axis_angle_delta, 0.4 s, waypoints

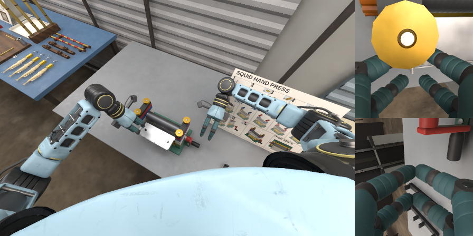R 296 -180 118, -65 52 -55, 42 -36 -83, 0, tips 18 -5 130, 19 8 131, -19 6 130, -19 -8 130. L 389 109 127, -8 -25 -97, -64 -73 24, 14, tips 19 16 131, 19 -14 131, -19 -14 131, -19 14 131. Base. Camera 116 -14 672, 46 -10 -88, -21 -98 0

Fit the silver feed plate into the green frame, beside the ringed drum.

right position: 0.0 0.0 0.0; thumb: 0.0 0.2 -0.1; index: 0.0 -0.3 -0.2; middle: 0.0 -0.3 -0.1; ring: 0.0 0.4 -0.1
left position: 0.0 6.0 6.5; rotation: 0.22 0.70 -0.68 0.7; gripper: 1.3; thumb: 0.0 -0.1 0.0; index: 0.0 0.0 0.0; middle: 0.0 0.0 0.0; ring: 0.0 0.0 0.0
base: 0.0 0.0 0.0
